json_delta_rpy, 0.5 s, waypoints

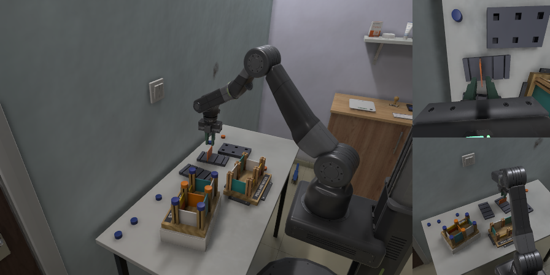R 630 -187 102, 0 0 -100, -99 -14 0, 20. Base. Camera 121 838 747, 41 -78 -47, -89 -46 1

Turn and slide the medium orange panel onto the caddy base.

{"arm": {"position": {"x": 0.4, "y": 0.6, "z": -49.6}, "rotation": {"roll": 0.0, "pitch": 0.1, "yaw": -0.4}}}
